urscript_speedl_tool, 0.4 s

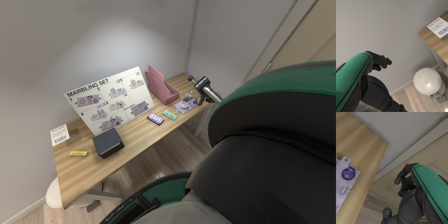R 256 528 519, 1 100 -2, 83 0 55, 34, tips 16 13 110, 15 81 110, 6 43 74, -10 40 66, -21 39 59. L -606 336 -39, 0 100 0, 63 0 -78, 96, tips 15 12 123, 21 -106 124, 4 -106 125, -13 -107 122, -28 -104 102. Base. Head -39 49. Camera 639, 2 77 64, 100 -3 0

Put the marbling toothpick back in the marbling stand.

halt
